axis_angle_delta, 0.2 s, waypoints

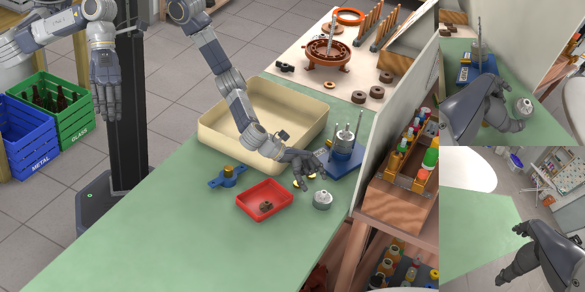R 573 -56 394, 0 0 -100, 100 0 0, 96, tips 15 -12 123, 21 106 124, 4 106 125, -13 107 122, -28 104 102. L 607 525 62, 68 35 -64, 46 -89 0, 47, tips 15 -5 124, 15 -89 125, 6 -44 74, -10 -40 66, -21 -39 59. Base. Camera 1816 -83 1268, -75 19 -64, 21 98 5

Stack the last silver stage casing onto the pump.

right position: 0.0 0.0 0.0
left position: 0.9 0.6 -1.3; rotation: -0.29 0.42 -0.86 0.3; gripper: 4.7; thumb: -0.1 0.1 -0.1; index: 0.0 0.0 0.0; middle: 0.0 0.0 0.0; ring: 0.0 0.0 0.0; little: 0.1 0.0 0.0
base: 0.0 0.0 0.0
